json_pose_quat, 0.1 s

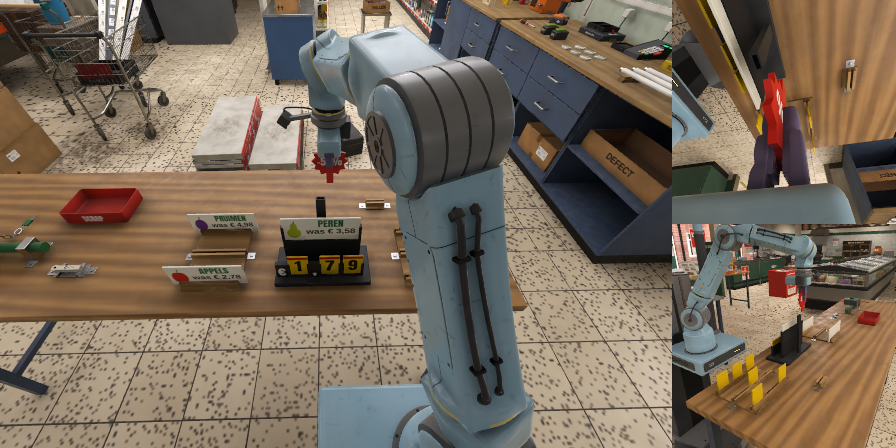R 558 184 1156, 1 0 -100, 100 0 1, 4. Camera 20 183 1520, 69 -2 -73, -2 -100 0
{"arm": {"position": [0.558, 0.184, 1.156], "rotation": [0.002, 0.707, 0.707, 0.002], "gripper": 0.004}}

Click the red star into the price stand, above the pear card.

{"arm": {"position": [0.538, 0.203, 1.149], "rotation": [0.001, 0.708, 0.707, 0.001], "gripper": 0.000}}
